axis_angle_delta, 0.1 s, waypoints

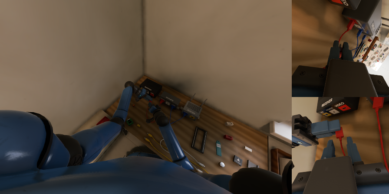R 526 29 95, 78 37 -50, -4 -77 -64, 31. L 588 47 82, -2 -76 -65, -2 -65 76, 10. Base. Camera 103 11 789, 58 9 -81, 15 -99 0

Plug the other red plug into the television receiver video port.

right position: -0.1 0.2 0.0; rotation: 0.74 -0.37 0.56 0.4
left position: 0.0 -0.1 -0.1; rotation: -0.41 0.20 -0.89 0.6; gripper: 0.0
base: 0.0 0.0 0.0
